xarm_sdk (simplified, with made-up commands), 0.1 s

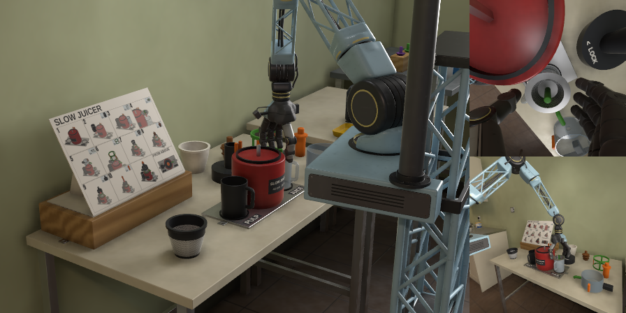R 506 -430 141, -1 -1 -100, 77 -64 0, 101, tips 0 -63 176, 30 60 178, 0 61 178, -30 60 178. Base. Camera -353 1665 957, 41 -84 -35, -90 -44 0
arm.set_servo_cartesian([506.1, -430.5, 141.1, -179.8, 0.7, 50.0])
arm.set_gripper_position(565)
arm.move_thumb(0.0, -63.5, 176.2)
arm.move_index(30.3, 60.4, 178.3)
arm.move_middle(0.0, 61.0, 178.3)
arm.move_ring(-30.3, 60.0, 178.3)
base.move(0.0, 0.0, 0.0)

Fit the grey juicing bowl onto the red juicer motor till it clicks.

arm.set_servo_cartesian([504.3, -433.7, 163.0, -179.6, 1.1, 49.0])
arm.set_gripper_position(561)
arm.move_thumb(0.0, -63.2, 176.3)
arm.move_index(30.3, 61.0, 178.2)
arm.move_middle(0.0, 60.9, 178.3)
arm.move_ring(-30.3, 60.4, 178.3)
